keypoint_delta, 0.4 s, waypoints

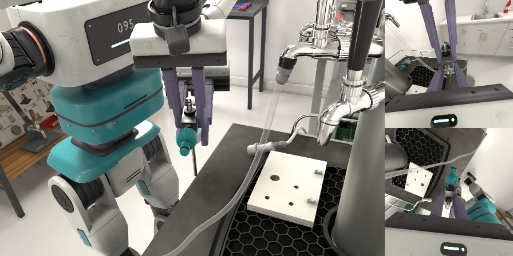R -25 290 486, 2 98 20, -100 1 10, 26. L -24 332 492, -10 43 -90, -99 0 11, 32. Base. Camera 1417, -4 54 84, 100 7 0

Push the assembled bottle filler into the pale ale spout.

R500500500474500503525500498 L501489499531500497468500504 B500500500
